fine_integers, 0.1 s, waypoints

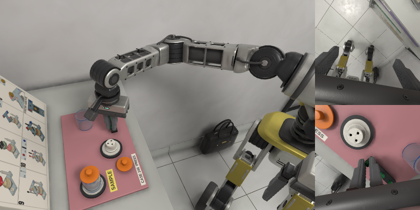R 384 -531 67, 1 0 -100, 48 -87 0, 9. L 402 -27 251, 0 0 -100, 0 -100 0, 110. Base. Camera 666 -169 620, -59 -39 -71, -61 79 7
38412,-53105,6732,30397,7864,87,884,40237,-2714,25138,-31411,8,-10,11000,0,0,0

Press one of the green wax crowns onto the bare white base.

40896,-50761,7932,30391,7861,67,0,40250,-2698,25115,-31415,8,-4,11000,69,7,8
